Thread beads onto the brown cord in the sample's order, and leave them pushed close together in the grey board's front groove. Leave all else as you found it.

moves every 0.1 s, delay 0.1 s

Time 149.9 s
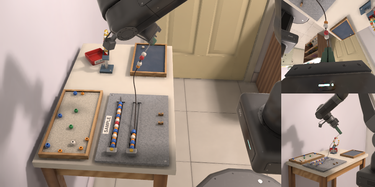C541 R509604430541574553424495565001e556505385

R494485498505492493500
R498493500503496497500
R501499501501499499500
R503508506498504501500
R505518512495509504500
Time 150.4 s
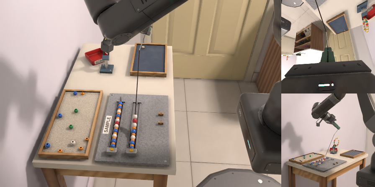C541 R506597430541565564416500554001e555505383

R507531519493515506500
R508540523491519508500
R509544522491521510500
R509543518491521511500
R509542512492521512500
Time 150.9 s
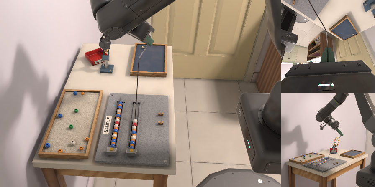C541 R509614439548577542434499576001e548510392

R508542508493521512500
R508539503494521511500
R507535498496522509500
R507530493497523508500
R506527490498524506500
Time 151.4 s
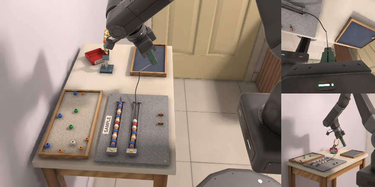C541 R513636443543589514469499595001e542515403

R506524488499525505500
R504522486500525504500
R504518484500525504500
R504514483500525503500
R504509481500525502500
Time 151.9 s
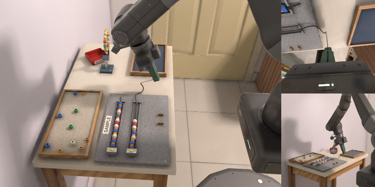C541 R515649436536593495515500599001e539519408

R504504479500524501500
R504501478501524501500
R503500478501525501500
R502501478500525501500
R500501479500525501500
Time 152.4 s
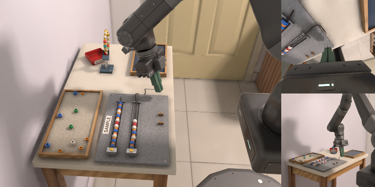C541 R517652426528594481557499582001e540518407

R499501479501525501500
R498501479501525501500
R497501478502525501500
R495502478504525502500
R493503477505524502500
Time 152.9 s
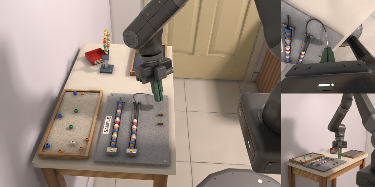C541 R515653415516595473588499547001e543515404

R491503477506524501500
R490503477506524501500
R490503478506524502500
R491504480506524502500
R491504482507522501500
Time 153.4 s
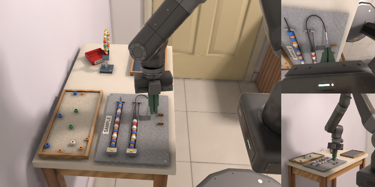C541 R510655403502598479600499504001e544513394

R492507485509518499500
R493509489511513498500
R495508492510509498500
R496505495508506499510
R499502498504503500508
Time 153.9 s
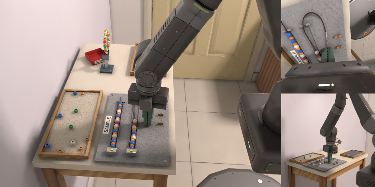C541 R506658396500600496597499475001e540515383

hold
hold
hold
hold
hold
hold
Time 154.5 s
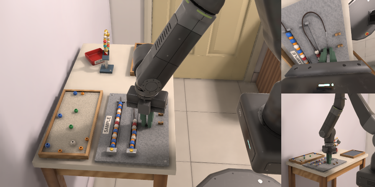C541 R505659395500600499596500472009e540516381

R501490500
R498480499
R488476495500498500500
R474479489500495500511
R462488484500493500500
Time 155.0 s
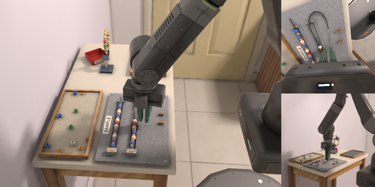C541 R501651394500600499597500474009e544512381

R455496481500492500500
R453500480500492500500
R452499480500492500500
R453499481500492500500
R453499481500492501500
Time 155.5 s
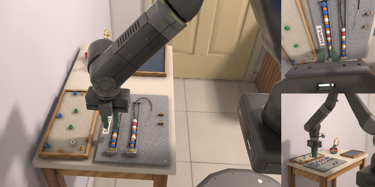C541 R477649384501600500599499488020e537519376

R453499480500492501500
R455499481500492501500
R463503487500494501500
R474507493499496501500
R487510500499497500500
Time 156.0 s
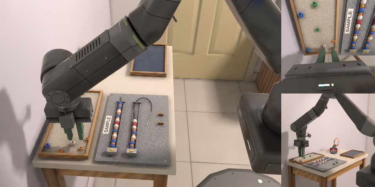C541 R454650375500600500600500502020e525531371

R496511505500499500500
R500507505
R501502502
hold
hold
R501503500
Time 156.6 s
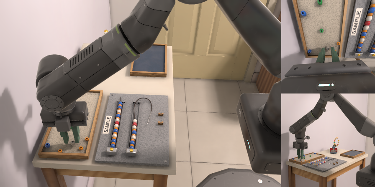C541 R452654376500600500600500503020e522535371

R501506500
R501508501
R501506501
R501504501
R501501500
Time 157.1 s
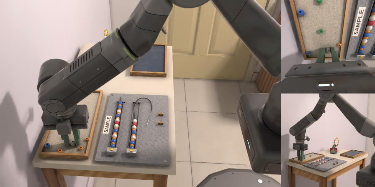C541 R452658376500600500600500503020e520537371

hold
R501499500500500501490
hold
R501499500500500500500
hold
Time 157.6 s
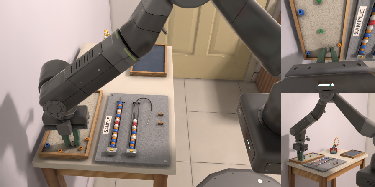C541 R452658376499600500600501503013e520537371

hold
hold
R502489502500500500497
R505479505500500500497
R517480517500500500497
R530488530500500500497
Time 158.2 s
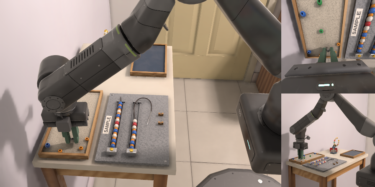C541 R452654377500600500600500503013e522534372

R537494538500500500505
R539497539
R539499538
R539499538
R539499539
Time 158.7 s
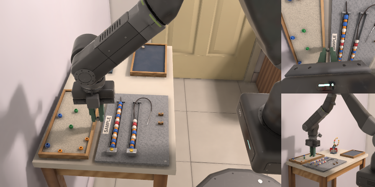C541 R470651395500600500600500503013e531523382

R539499539
R539499539
R539499538
R539499538
R536500535
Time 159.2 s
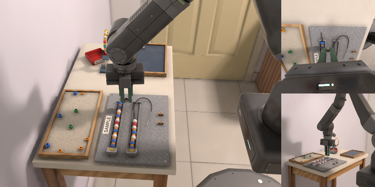C541 R491650415500600500600500503013e540516394

R528502527
R519505518
R510509509
R504512503
R501512500
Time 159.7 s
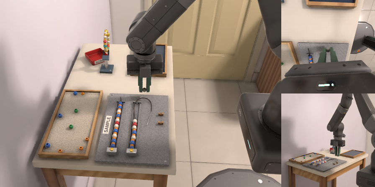C541 R504653428500600500600500503013e543514402

R501511499
R501506499
hold
hold
hold
R501500500
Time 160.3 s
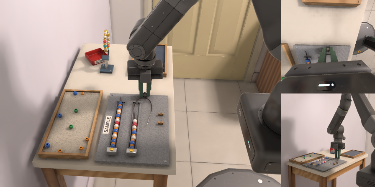C541 R504657428500600500600500503013e540517402

R501501500
R501502500
R501502499500500500510
R501501499500500500505
hold
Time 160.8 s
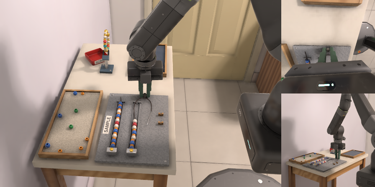C541 R504658428500600500600500503014e539518403

hold
hold
hold
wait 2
R501489500
R499479498
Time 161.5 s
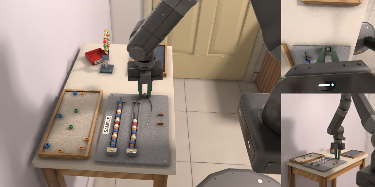C541 R504658428500600500600500503018e539518403

R488477487
R476483475500501500500
R467491466500502500500
R464497463500502500500
R463499462
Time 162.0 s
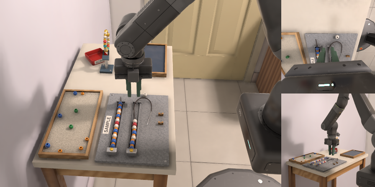C541 R493650417500600500600500501018e542514396

R463499461500501500500
R463499461500502501500
R463500462
R463500462499502500500
R462499462
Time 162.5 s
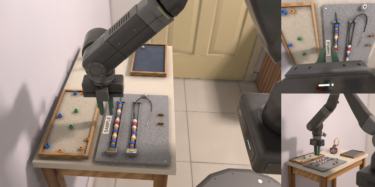C541 R473650397500600501600500499018e533521384

R462499462500501501500
R463499462500502501500
R463499462
R464500464
R470503471500501501500
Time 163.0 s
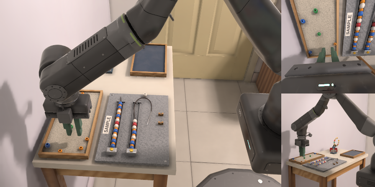C541 R452649377500600500600500496018e525531373

R478506481
R488510493
R497512502499500500500
R501508505
hold
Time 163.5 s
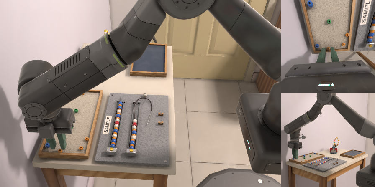C541 R444654371500600500600500495018e518540368

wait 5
R500499501
hold
hold
hold
R501503500
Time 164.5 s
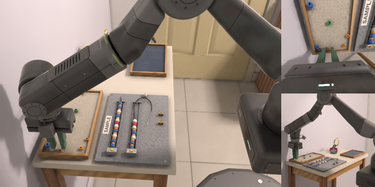C541 R443655371500600500600500495018e518541369

R501507500
R501508501
R501507501
R501505501
hold
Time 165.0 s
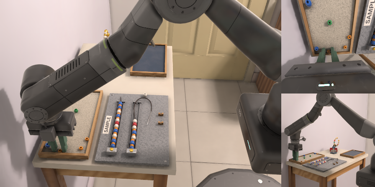C541 R443658371500600500600500495018e517542369

hold
R501498500500501500491
hold
R501499500
hold
hold
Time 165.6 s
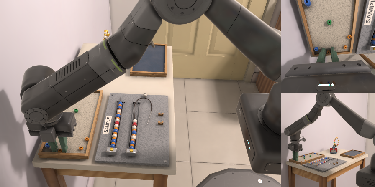C541 R443658371500600500600500494011e517543369

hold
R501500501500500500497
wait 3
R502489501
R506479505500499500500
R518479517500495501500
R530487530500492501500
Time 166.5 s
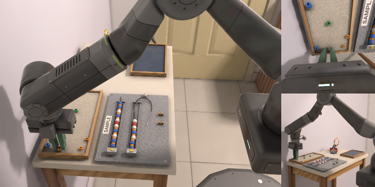C541 R444654372500600500600500495011e519540369

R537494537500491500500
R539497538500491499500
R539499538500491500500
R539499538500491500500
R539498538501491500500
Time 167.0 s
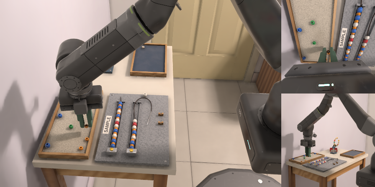C541 R463651390499600500599501510012e528527379

R539498538501491499500
R540499538500491499500
R539499538500491500500
R539498538500491500500
R539498538501491500500
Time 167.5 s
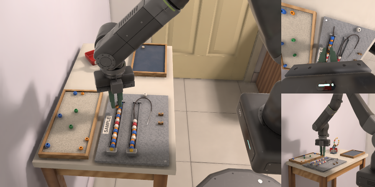C541 R483651410499600500596501527011e536518390

R538499537501491500500
R535500534500491500500
R526503525500494500500
R516507515501497499500
R508510506501498499500
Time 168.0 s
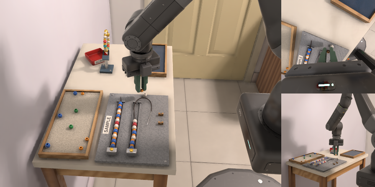C541 R502651428499600499591501541011e544514401

R503510502
R501506500
hold
hold
hold
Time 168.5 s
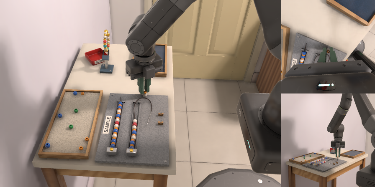C541 R504655430500600500590500543011e541516403

hold
R500500499
hold
hold
R501499499
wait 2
R501501499
R502503499500501500509
